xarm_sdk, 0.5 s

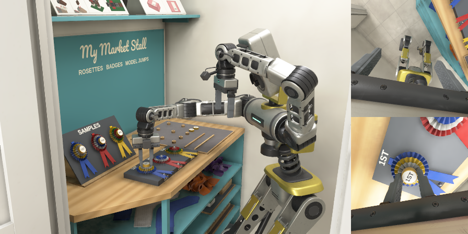R 570 -82 923, 0 0 -100, -100 4 0, 31. L 314 135 1192, 0 0 -100, 0 -100 0, 110. Base. Camera 789 1346 1533, -23 -93 -27, -97 24 0
right.set_servo_cartesian([570.3, -81.7, 923.0, -179.9, 0.0, -92.0])
right.set_gripper_position(237)
left.set_servo_cartesian([313.5, 135.2, 1191.8, 179.9, 0.0, 0.0])
left.set_gripper_position(850)
base.move(0.0, 0.0, 0.0)

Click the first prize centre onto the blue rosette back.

right.set_servo_cartesian([570.3, -81.6, 919.9, -180.0, -0.1, -92.0])
right.set_gripper_position(314)
left.set_servo_cartesian([313.5, 135.2, 1191.7, 179.9, 0.0, 0.0])
base.move(-0.2, 0.0, 0.0)
